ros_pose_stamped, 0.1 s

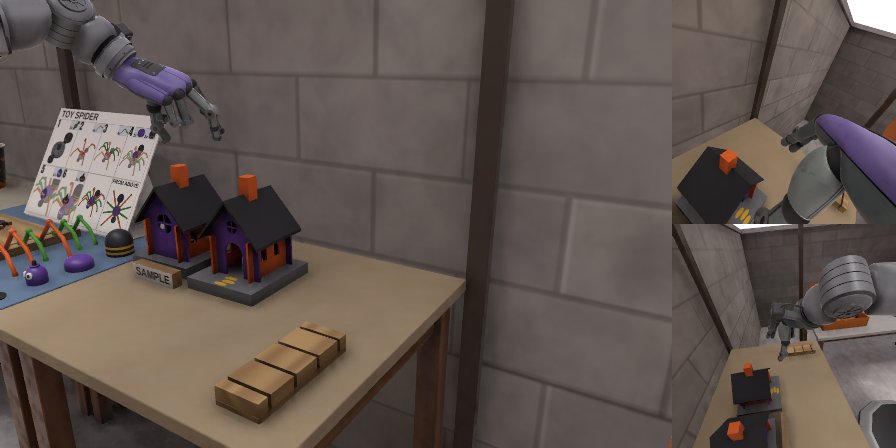R 661 -426 1068, 34 -15 -93, -14 -98 11, 80, tips 15 0 122, 24 94 122, 7 96 123, -8 31 78, -18 32 71. Base. Camera -149 -780 1192, 94 14 -31, 14 -99 -1
pose: {position: {x: 0.6606, y: -0.4260, z: 1.0684}, orientation: {x: 0.980, y: -0.062, z: 0.175, w: 0.067}}
gripper: {position: 0.0796}
thumb: {thumb_x: 0.0150, thumb_y: 0.0004, thumb_z: 0.1222}
index: {index_x: 0.0237, index_y: 0.0943, index_z: 0.1218}
middle: {middle_x: 0.0065, middle_y: 0.0957, middle_z: 0.1230}
ring: {ring_x: -0.0084, ring_y: 0.0311, ring_z: 0.0784}
little: {little_x: -0.0184, little_y: 0.0319, little_z: 0.0707}
base: {forward: 0.0000, left: 0.0000, turn_left: 0.000}

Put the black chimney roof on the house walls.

pose: {position: {x: 0.6314, y: -0.4047, z: 1.0556}, orientation: {x: 0.984, y: -0.009, z: 0.162, w: 0.074}}
gripper: {position: 0.0799}
thumb: {thumb_x: 0.0151, thumb_y: 0.0006, thumb_z: 0.1222}
index: {index_x: 0.0236, index_y: 0.0945, index_z: 0.1220}
middle: {middle_x: 0.0066, middle_y: 0.0953, middle_z: 0.1230}
ring: {ring_x: -0.0086, ring_y: 0.0307, ring_z: 0.0780}
little: {little_x: -0.0181, little_y: 0.0324, little_z: 0.0715}
